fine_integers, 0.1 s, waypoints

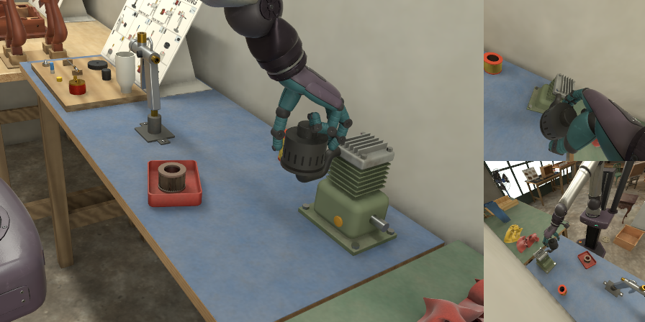R 557 -94 168, -1 0 -100, 92 -39 -1, 76, tips 16 1 125, 23 92 125, 6 92 126, -10 40 66, -21 39 60. Camera 11 -554 507, 59 65 -48, 77 -63 8
55690,-9378,16818,-26164,-17282,196,7571,1554,130,12469,2348,9200,12523,637,9202,12564,-961,4025,6574,-2099,3877,5986

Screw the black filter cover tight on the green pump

55769,-9555,17094,-23054,-21270,89,7618,1582,75,12471,2337,9344,12517,635,9279,12562,-970,4031,6559,-2074,3870,5993
